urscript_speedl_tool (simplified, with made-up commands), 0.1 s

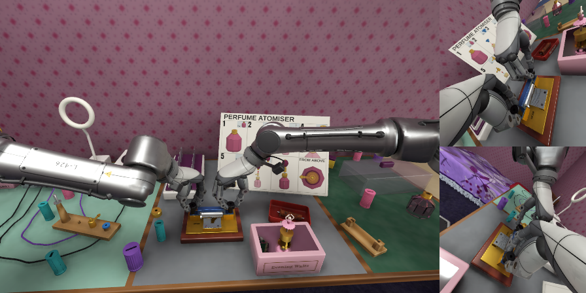R 34 413 454, 2 100 0, -100 2 -3, 17, tips 16 34 134, 27 66 135, 7 67 135, -11 45 61. L -82 413 448, -2 100 0, -61 -1 -79, 17, tips 16 -34 134, 25 -67 135, 7 -67 135, -11 -46 60. Base. Camera 1300, 0 44 90, 100 0 0

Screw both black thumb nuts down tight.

right: speedl(in_tool([0.004, -0.001, 0.000, -0.04, 0.00, 1.33]), a=5)
right: rq_move(251)
right: set_thumb([0.000, 0.000, 0.000])
right: set_index([0.000, 0.000, 0.000])
right: set_middle([0.000, 0.000, 0.000])
right: set_ring([0.000, 0.000, 0.000])
left: speedl(in_tool([-0.003, -0.001, 0.000, -0.03, 0.01, 1.33]), a=5)
left: rq_move(249)
left: set_thumb([0.000, 0.000, 0.000])
left: set_index([0.001, 0.008, -0.010])
left: set_middle([0.000, 0.000, 0.000])
left: set_ring([0.000, 0.000, 0.000])
set_base([0.000, 0.000, 0.00])
